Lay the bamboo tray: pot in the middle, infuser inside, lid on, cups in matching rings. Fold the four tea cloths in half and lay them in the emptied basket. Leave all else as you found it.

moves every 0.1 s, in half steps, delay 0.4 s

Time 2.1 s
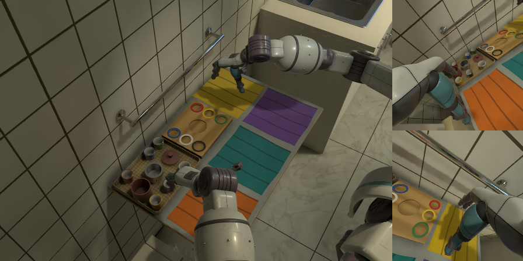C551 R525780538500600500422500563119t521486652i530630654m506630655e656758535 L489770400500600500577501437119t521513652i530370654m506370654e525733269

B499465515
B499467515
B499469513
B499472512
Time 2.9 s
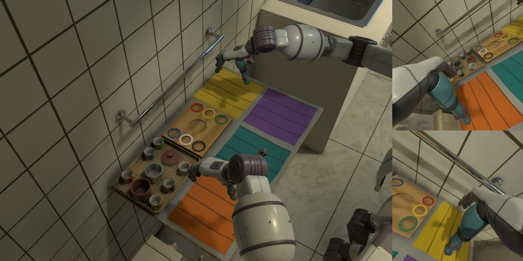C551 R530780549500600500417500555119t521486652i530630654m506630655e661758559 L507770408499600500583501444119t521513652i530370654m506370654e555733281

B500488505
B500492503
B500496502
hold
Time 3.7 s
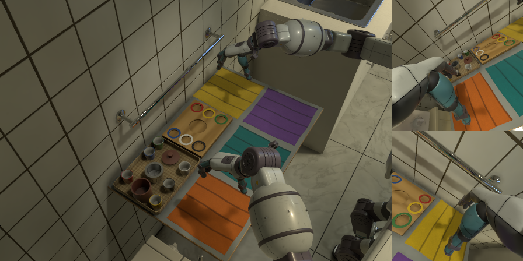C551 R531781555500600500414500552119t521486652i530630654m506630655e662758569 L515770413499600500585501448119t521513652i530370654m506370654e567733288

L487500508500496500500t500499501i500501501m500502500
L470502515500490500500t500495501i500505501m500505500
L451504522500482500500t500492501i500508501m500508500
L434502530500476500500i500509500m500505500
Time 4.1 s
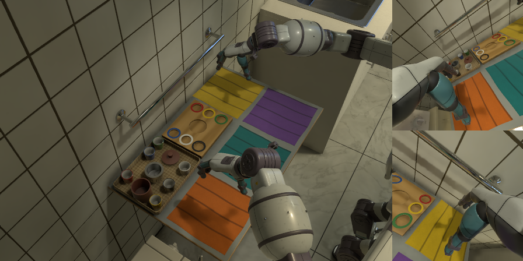C551 R531780554500600500414500552119t521486652i530630654m506630655e662758569 L514770412500600500585501448119t521513652i530370654m506370654e567733288

R498502500 L498502500500500500500m500505500 B500500500
L492506499i500501498m500505500
Li500497499
Li500499500
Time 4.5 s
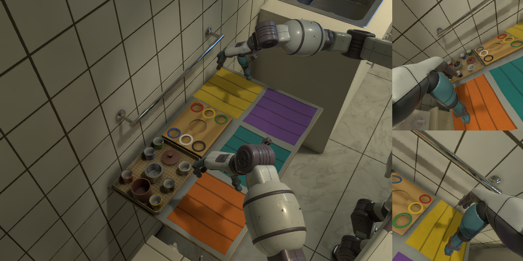C551 R531780554500600500414500552119t521486652i530630654m506630655e662758569 L509771414500600500589500454113t521510653i530379656m506375654e564740293

Lt500500499
L496504501i500501500m500501500
Lt500497501i500503500m500502500e500490498
L496502501t500497501e497482496
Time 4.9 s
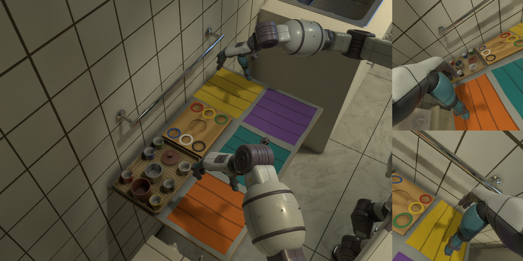C551 R531780554500600500414500552119t521486652i530630654m506630655e662758569 L509771413500600500589500454102t522504654i530382655m506381654e565740292

Lm500501500e497478496
Lt500498500
hold
hold
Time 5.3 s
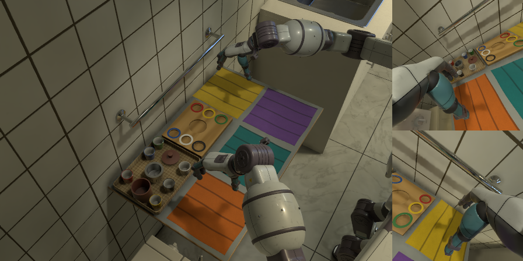C551 R531780554500600500414500552119t521486652i530630654m506630655e662758569 L509771414500600500589500454101t522504653i530382655m506382654e564739292

hold
Lt500502499i500498500m500499500
Le500492498
Le498482498
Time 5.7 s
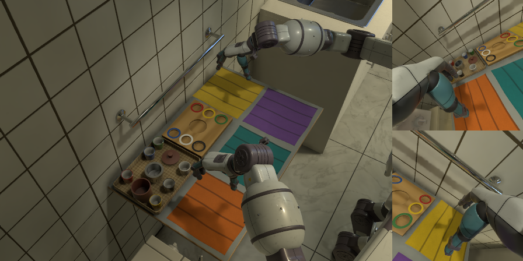C551 R531780554500600500414500552119t521486652i530630654m506630655e662758569 L509771414500600500589500454097t522501654i530384655m506383654e564736292

Lm500499500e497476496
Le497474496
hold
hold
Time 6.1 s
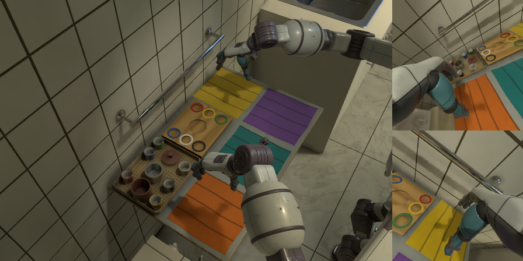C551 R531781554500600500414500552119t521486652i530630654m506630655e662758569 L508771414500600500589500454099t522502653i530383655m506383654e564736292

hold
hold
B500499500
B500495500
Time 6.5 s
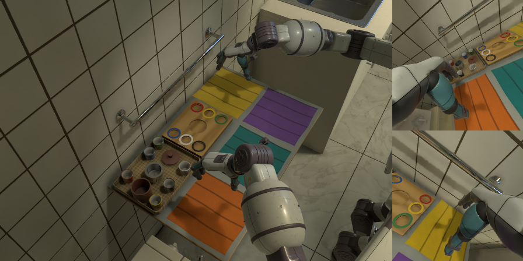C551 R531780554500600500414500552119t521486652i530630654m506630655e662758569 L509771414500600500589500454100t522503653i530382655m506382654e564731291

B500488500
B499480500
B499474500
B499470500
B499468499
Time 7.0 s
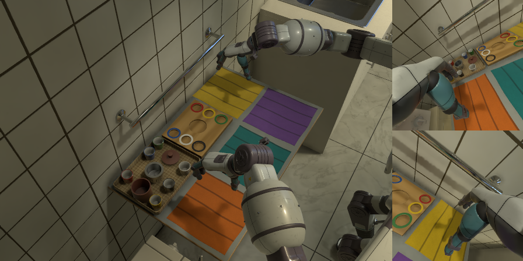C551 R531780555500600500414500552119t521486652i530630654m506630655e662758570 L509771414500600500589500454100t522503653i530382655m506382654e564731291

B499468499
B500469500
B500473501
B499479500
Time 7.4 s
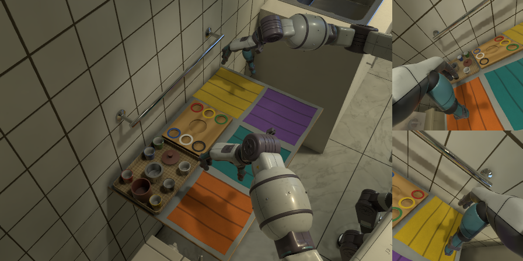C551 R538780565500600500414500552119t521486652i530630654m506630655e668758578 L516771424500600500589500454100t522503653i530382655m506382654e570731300

B499486500
B500493500
hold
hold
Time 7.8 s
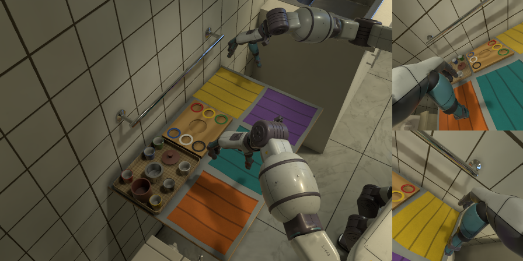C551 R545781576500600500414500552119t521486652i530630654m506630655e675758589 L523771435500600500589500454100t522503653i530382655m506382654e577731311

hold
hold
hold
L488500500500498500500
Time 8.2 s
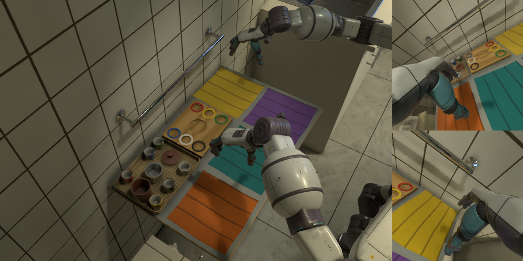C551 R547780578500600500414500552119t521486652i530630654m506630655e677758593 L524771437500600500589500454100t522503653i530382655m506382654e579731315

L469504497500494500500
L447508494500488500500
L430508494500486500500
L422508495500484500500
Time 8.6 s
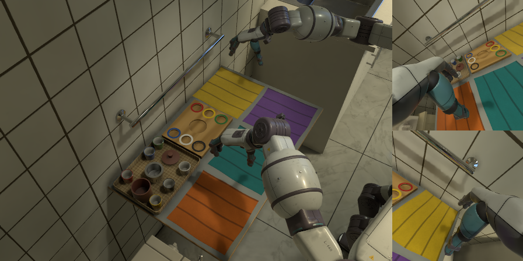C551 R547780578500600500414500552119t521486652i530630654m506630655e677758593 L524771437500600500589500454100t522503653i530382655m506382654e579731314

L418508492500482500500
L418508492500482502500
L418508492498482502500
L416510492498482502500
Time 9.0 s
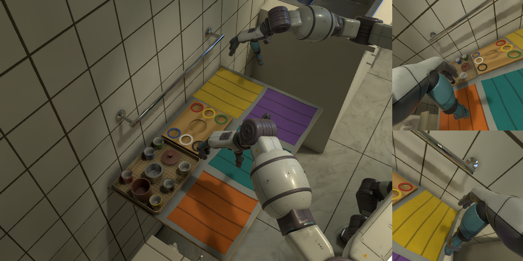C551 R546780578500600500414500552119t521486652i530630654m506630655e677758593 L511772436500600500593500462100t522503653i530382655m506382654e577735318

L416510492498482502500
L416512492498482502500e476516540
L418514494500480502500
L418516492500478502500
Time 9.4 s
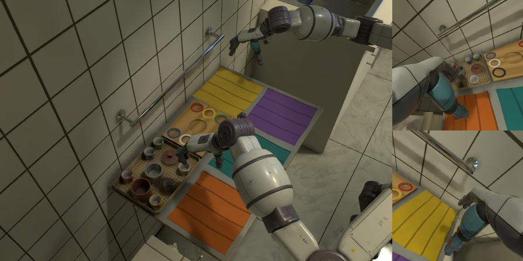C551 R547780578500600500414500552119t521486652i530630654m506630655e677758593 L494774434501600500597499475100t522503653i530382655m506382654e572741325

L418522492498480502500
L420528494499484504500
L422530493499490504500
L424534491498492502500
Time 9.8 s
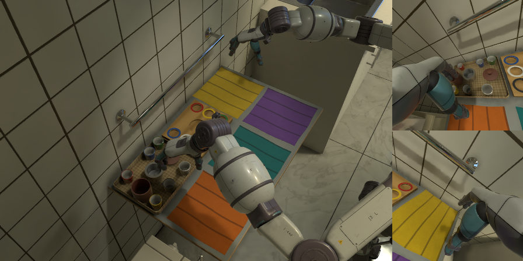C551 R546780578500600500414500552119t521486652i530630654m506630655e677758593 L476776432501600501599499489100t522503653i530382655m506382654e566746334

L424534491500492502500
L430538492501494504500
L436538493499494504500
L448534494499494504500
